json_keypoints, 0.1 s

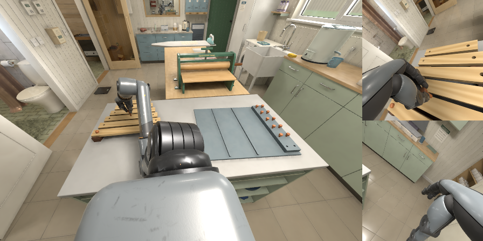R 586 -68 339, 0 0 -100, 100 0 0, 96, tips 17 -13 122, 29 106 123, 6 107 125, -18 107 121. L -177 663 130, 1 -1 -100, 71 -71 1, 8, tips 16 -36 123, 25 -60 125, 6 -61 124, -13 -42 57. Base. Head 83 45. Camera 60 81 587, 9 71 -70, 99 -12 0
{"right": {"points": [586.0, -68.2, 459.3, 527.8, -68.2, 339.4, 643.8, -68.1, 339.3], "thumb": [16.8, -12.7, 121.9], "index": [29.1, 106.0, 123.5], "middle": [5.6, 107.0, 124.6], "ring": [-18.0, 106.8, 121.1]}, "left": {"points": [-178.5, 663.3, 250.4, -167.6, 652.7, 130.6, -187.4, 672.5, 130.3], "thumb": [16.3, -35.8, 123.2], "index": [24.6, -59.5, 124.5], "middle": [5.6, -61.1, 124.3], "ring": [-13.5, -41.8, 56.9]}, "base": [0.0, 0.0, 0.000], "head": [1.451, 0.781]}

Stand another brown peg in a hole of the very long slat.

{"right": {"points": [585.9, -68.2, 459.3, 527.8, -68.2, 339.4, 643.8, -68.2, 339.3]}, "left": {"points": [-232.7, 657.8, 250.3, -224.7, 651.1, 130.4, -240.5, 663.4, 130.3], "thumb": [18.5, -54.6, 116.3], "index": [23.7, -51.3, 121.5], "middle": [5.6, -51.2, 120.2], "ring": [-13.2, -41.1, 57.8]}}
